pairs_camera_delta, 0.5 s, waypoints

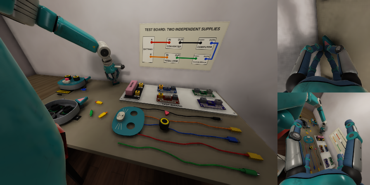R 230 -112 -94, -68 -22 71, 74 -26 63, 126, tips 0 -73 123, 72 0 123, 0 72 123, -72 0 123. L -174 -103 673, 8 59 80, 55 65 -53, 11, tips 0 13 123, 12 0 123, 0 -12 123, -13 0 123. Base. Head 46 31. Camera 309, 0 -85 -52

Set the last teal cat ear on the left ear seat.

R: position x=+0 y=+0 z=+0 | L: position x=+1 y=+15 z=+11 rotation rx=-0.1 ry=-0.2 rz=-0.6 grip=+1 thumb thumb_x=+0 thumb_y=+0 thumb_z=+0 index index_x=+0 index_y=+0 index_z=+0 middle middle_x=+0 middle_y=+0 middle_z=+0 ring ring_x=+0 ring_y=+0 ring_z=+0 | head pan=+0.1 tilt=+0.0
